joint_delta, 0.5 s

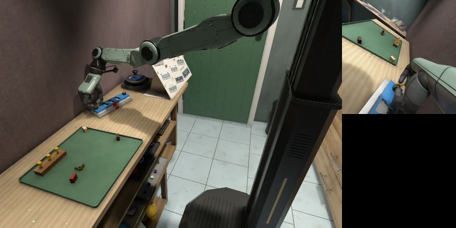R joints 10 62 24 37 -87 -94, 780 2 53, 0 0 -100, 15 99 0, 7, tips 23 38 129, 24 75 130, 8 52 89, -13 48 80. Torso joints 612. Base. Camera 65 713 585, 32 -78 -54, -93 -37 -2

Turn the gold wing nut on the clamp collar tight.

R502430645497484603501t500499500i500500501m500501500r500499500 B500500500
